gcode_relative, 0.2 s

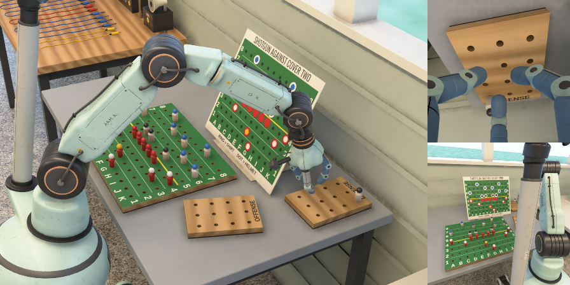R 566 -215 103, 28 -1 -96, 62 77 17, 30, tips 0 -23 146, 20 11 146, -20 12 147. Base. Camera -284 -1264 1092, 39 74 -55, 89 -46 1

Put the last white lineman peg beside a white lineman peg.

G91 G1 X42.8 Y-16.0 Z-1.8 A-0.6 B-1.0 C0.1 S29.7
